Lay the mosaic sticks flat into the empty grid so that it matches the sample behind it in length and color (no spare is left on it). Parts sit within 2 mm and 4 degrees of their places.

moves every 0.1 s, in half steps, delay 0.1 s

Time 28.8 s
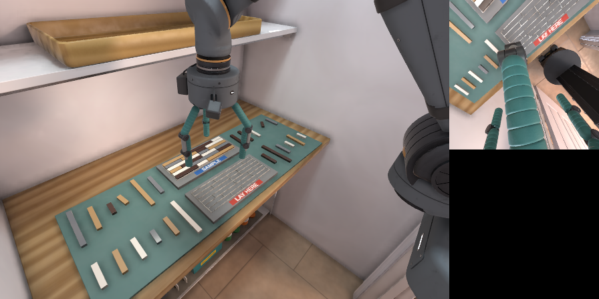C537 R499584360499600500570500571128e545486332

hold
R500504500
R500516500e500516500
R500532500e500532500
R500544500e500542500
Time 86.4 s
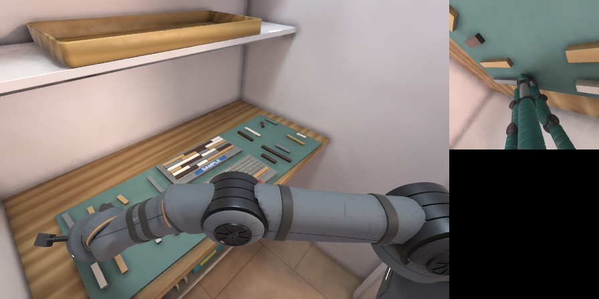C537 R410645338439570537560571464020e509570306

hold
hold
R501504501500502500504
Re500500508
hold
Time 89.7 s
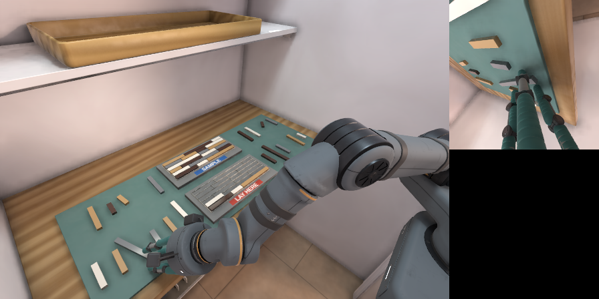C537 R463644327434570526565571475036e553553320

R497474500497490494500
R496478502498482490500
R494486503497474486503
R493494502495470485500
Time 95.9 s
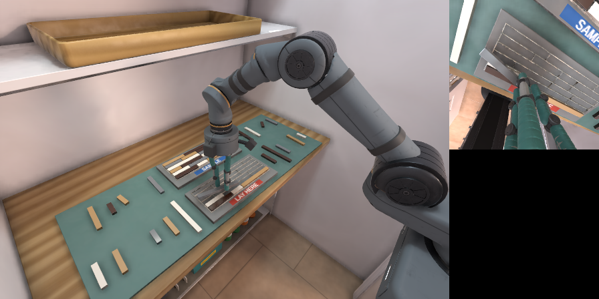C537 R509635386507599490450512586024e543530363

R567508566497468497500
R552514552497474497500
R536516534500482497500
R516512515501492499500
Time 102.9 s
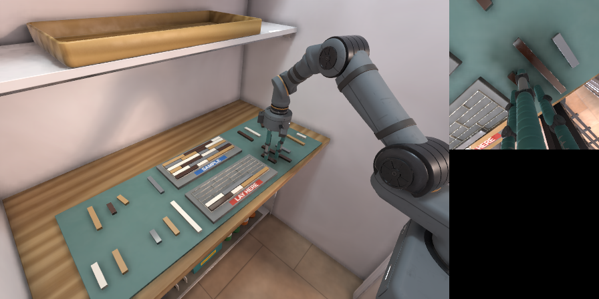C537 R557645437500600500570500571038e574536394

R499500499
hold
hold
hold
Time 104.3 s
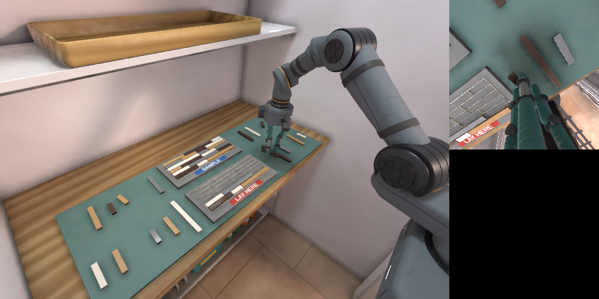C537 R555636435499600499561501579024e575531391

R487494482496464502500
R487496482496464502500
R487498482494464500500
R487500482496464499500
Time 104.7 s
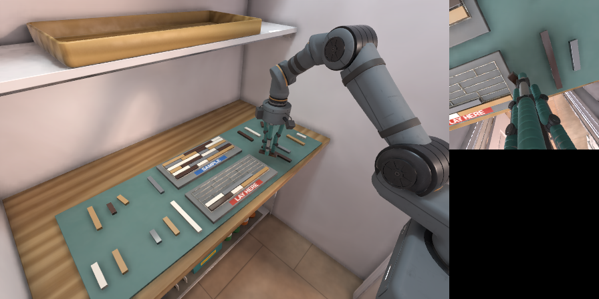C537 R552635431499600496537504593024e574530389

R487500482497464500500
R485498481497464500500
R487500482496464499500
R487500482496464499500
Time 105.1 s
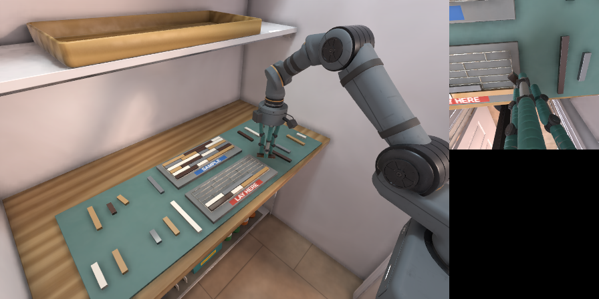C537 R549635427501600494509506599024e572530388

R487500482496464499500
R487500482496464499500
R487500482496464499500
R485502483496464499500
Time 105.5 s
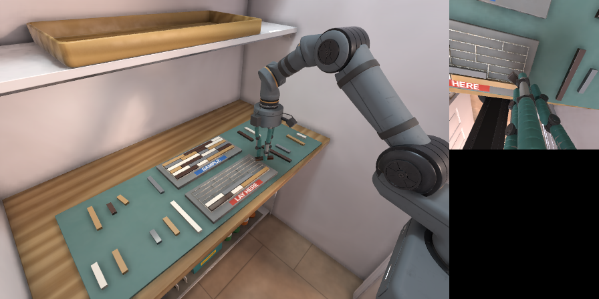C537 R546635423505600491481510598024e569530387

R485502483496464499500
R487502482497464497500
R487504482499464499500
R487506482499464499500
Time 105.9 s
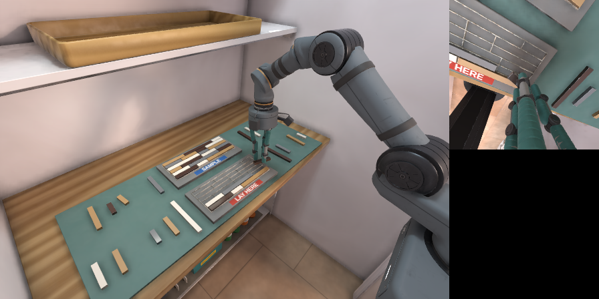C537 R543635419509599490455512588024e565531385

R488508483497466497500
R491512486497472497500
R494514492499482499500
R497508497500492500500
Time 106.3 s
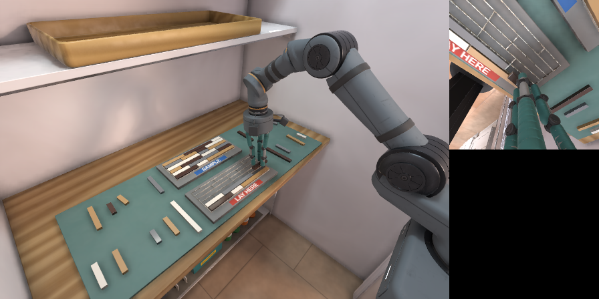C537 R541637416513599491434515574024e562532384

R499502499
hold
R500500500
hold
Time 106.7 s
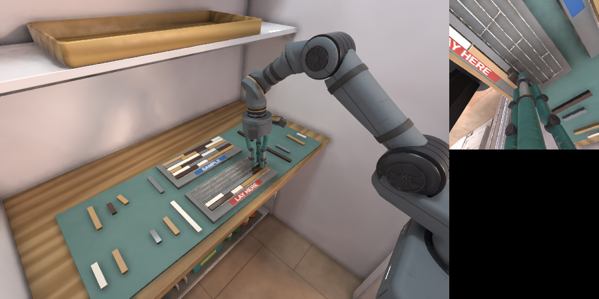C537 R540638415513599492432515572024e561533383

R501508501
R503514500501498499500
R503516497
R501514496500500500500
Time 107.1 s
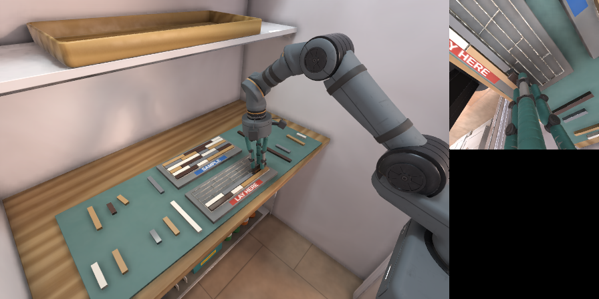C537 R540640415514599492431515571024e561533384

R497508494
R494502495499500501500
R494502497497500503500
R497504500495500506500
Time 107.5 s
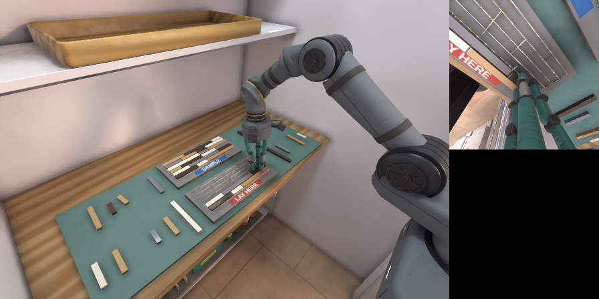C537 R540641414513599492431515571024e560534384

R497502506
R496502507500500503500
R499502501507500507500
R503502500513500512500
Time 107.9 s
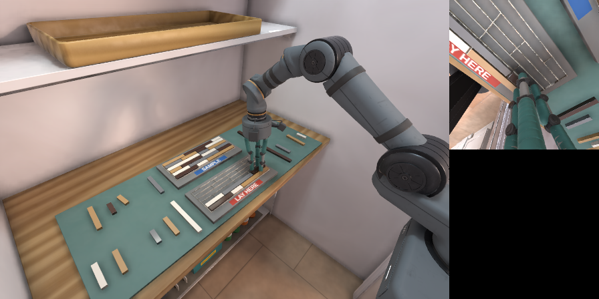C537 R540642415510599490431514571024e561535385

hold
R501500501501500501500
hold
hold
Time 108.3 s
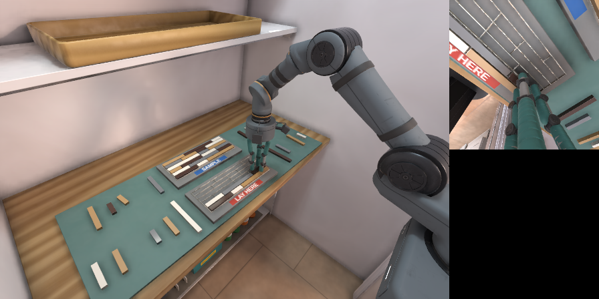C537 R540642414505600495431507572024e564530383

R499500501501500501511
hold
hold
hold
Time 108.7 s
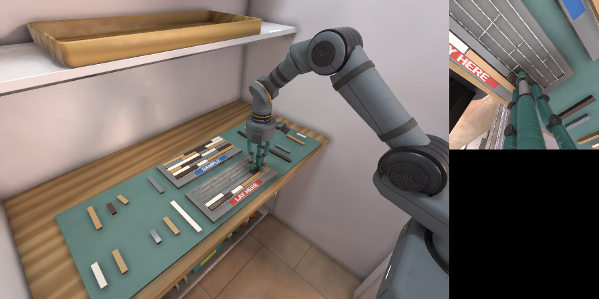C537 R540642415505600495431507572032e564530383

R501500499
R501492499
R500484500
R500488500
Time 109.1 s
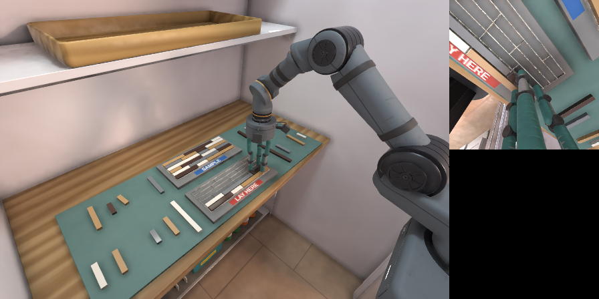C537 R540641415505600495431507572035e564530383

hold
hold
R477490492500504503503
R454480481499510507500
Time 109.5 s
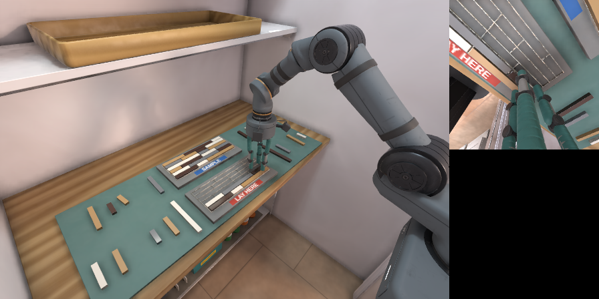C537 R540639414505600495431506572035e564529382

R426482468499516513500
R407490462499520516500
R400496460500524517500
R398498459500524517500
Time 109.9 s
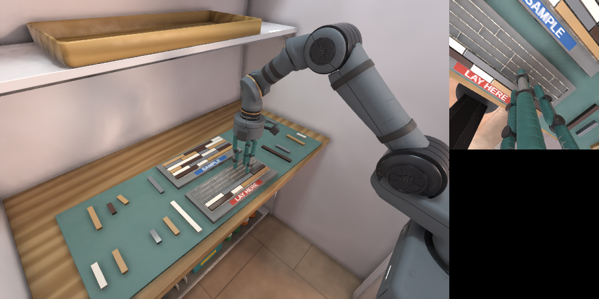C537 R522636407494600495441501581038e560528378

R398498459502524518500
R400498460502524518500
R400500460503522520500
R398500462503522520500
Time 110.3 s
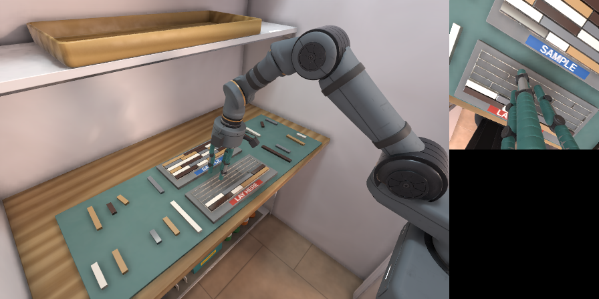C537 R500636398481598498457493590038e551528371

R400498460505524518500
R400498460505524518500
R400500460506524517500
R400500463508524518500
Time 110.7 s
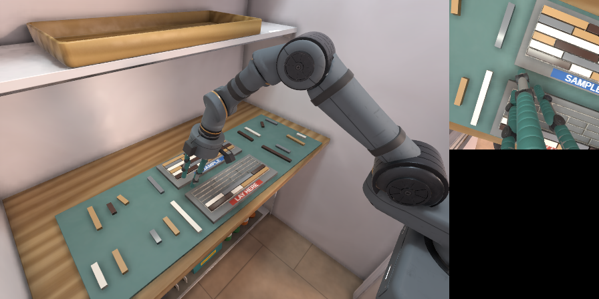C537 R478636389468595506475486596038e542530362

R398500462508522518500
R400500463509522517500
R400502463512524517500
R401502462512524517500
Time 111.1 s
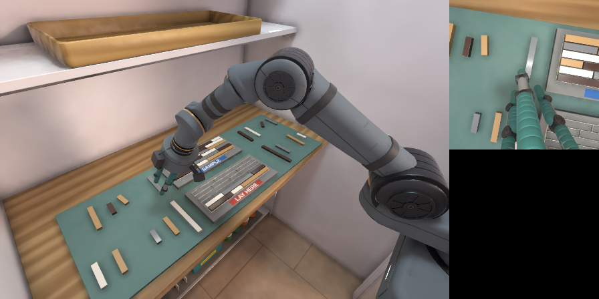C537 R455636381459590517495479598038e530535350

R400504460512524517500
R406506466512524514500
R427508475510518512500
R450510486509512508500
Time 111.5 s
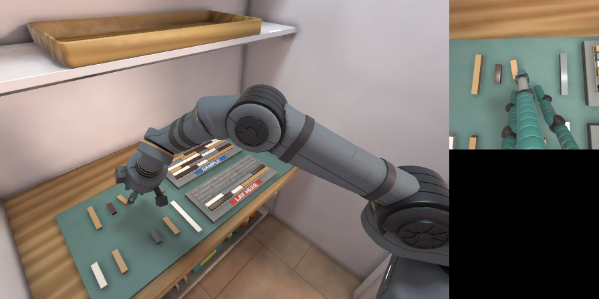C537 R434637372454583530514473595038e518546334

R476508496506508505500
hold
hold
hold
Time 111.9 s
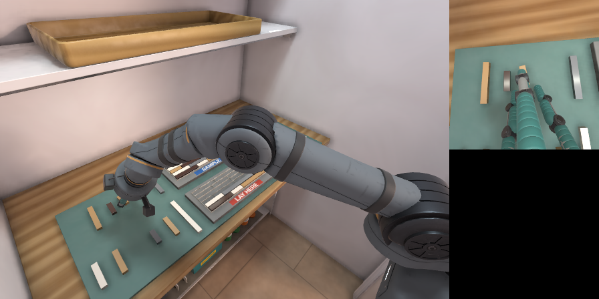C537 R430638371453581535519471594038e515553328

hold
hold
R493508507
R485514513500498500500
R482518516
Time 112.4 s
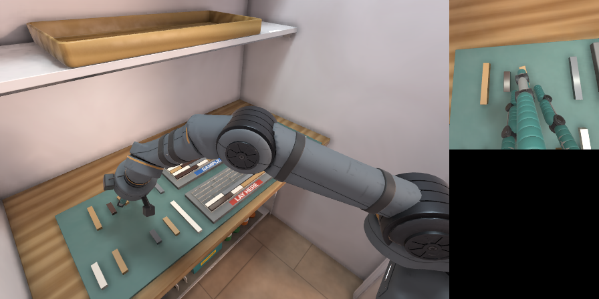C537 R429639371453581535519471594038e514554328

R483518515500498500500
R490518507
R496516502
R499512499
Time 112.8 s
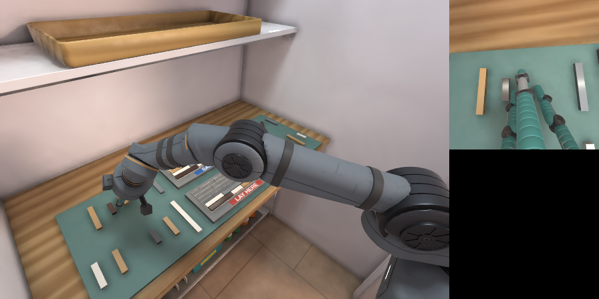C537 R426643374453581534518471594038e513562331

R500508500500500500490
R503508500
R504508498500500500490
R504508498500500500478
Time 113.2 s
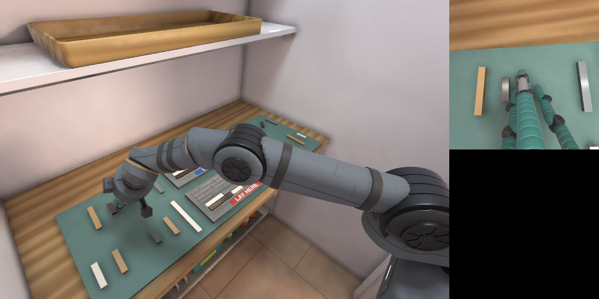C537 R426645374452581534518471594035e513563331

R503508500
hold
hold
hold
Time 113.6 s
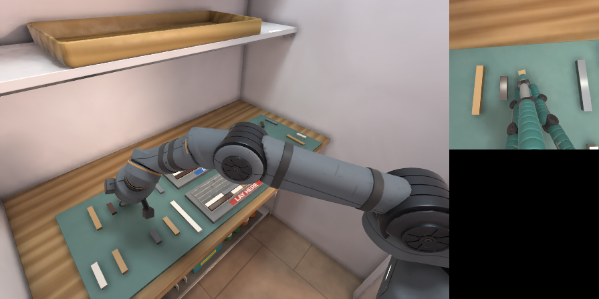C537 R427645374452581534518471594019e513563331

R499504499500500500494
hold
Re500500508
hold
Re503502514
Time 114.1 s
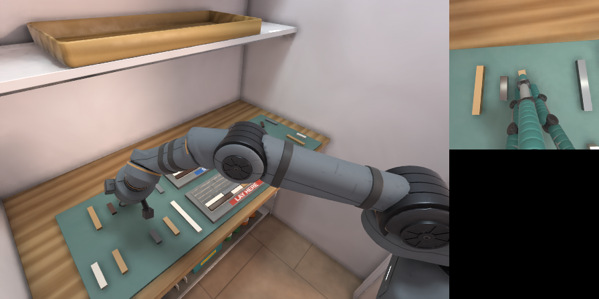C537 R427645374452581535518470594018e513562332

Re505506518
Re508508515
R505500489
R516496474
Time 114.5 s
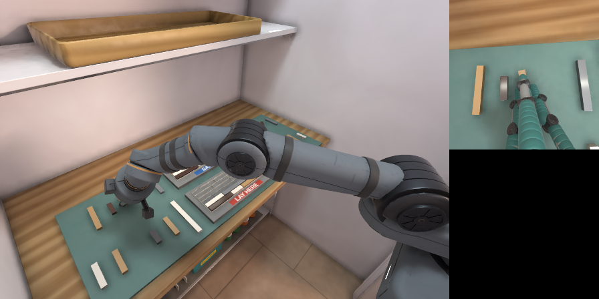C537 R427645374452581535518470594019e514563335

R527494457e511454486
R534494447
R538498442
R539500441
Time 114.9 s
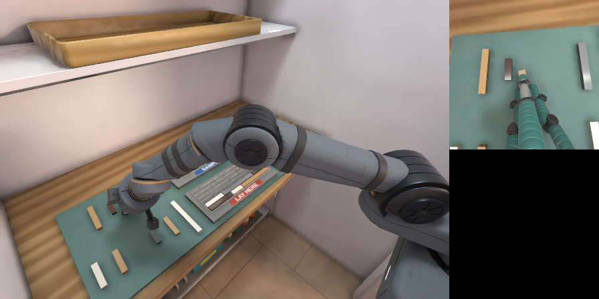C537 R433645364452581534518470594019e516554332

R538500440
R539500441
R539500441
R539500441
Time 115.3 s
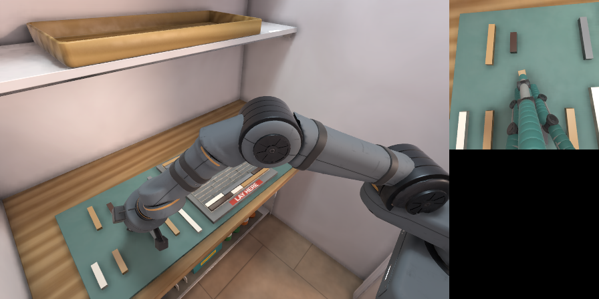C537 R441645350452581534518471594019e521548326

R539502441
R539502441
R539500441
R538500442501500499500
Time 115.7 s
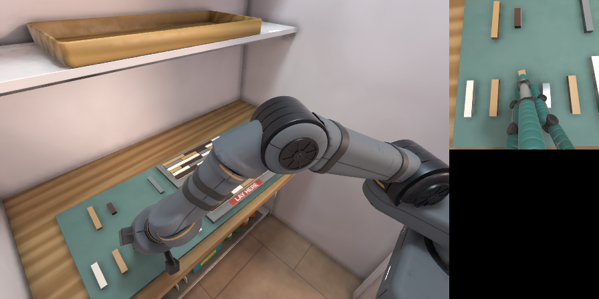C537 R450645337452581534518471594019e526544319

R534502452
R529506464500500500517
R515504484
R503498497
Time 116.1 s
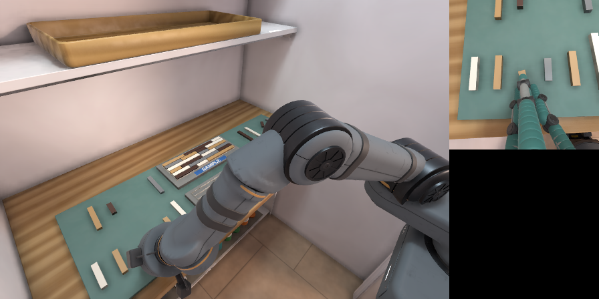C537 R457645328452581535518470594022e531543313

R497498503
hold
R499490499
R499478499
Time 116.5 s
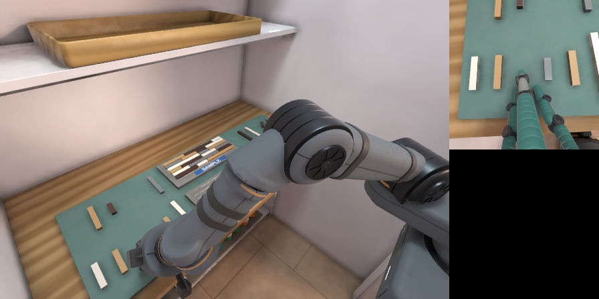C537 R457645328452581534518471594036e531543313

R500474503497504494500
R500476506494510489500
R497484506490516485503
R497492506485520481500
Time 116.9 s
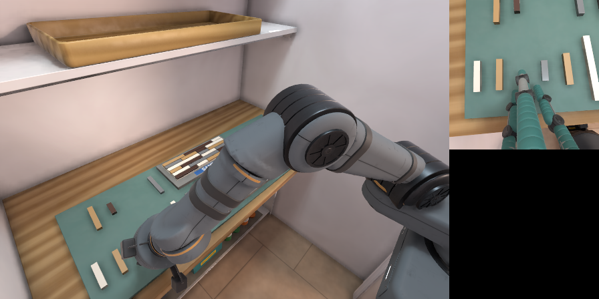C537 R457639329458584534521473594036e530537313

R497498506482522481500
R497500506481524479500
R497500506480524481500
R497500503478522482500
